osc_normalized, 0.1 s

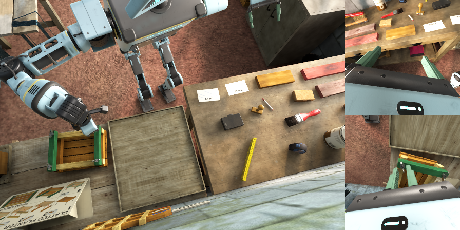R 391 -421 142, -1 1 -100, 99 15 -1, 22. L 255 520 183, 81 -11 -58, -39 -84 -39, 110. Base. Camera 730 -250 964, -28 17 -94, 44 90 3

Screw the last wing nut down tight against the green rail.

[-0.051, -0.026, 0.077, 0.000, 0.000, 0.000, -0.08, 0.000, 0.000, 0.000, 0.000, 0.000, 0.000, -1.00, 0.000, 0.000, 0.000]
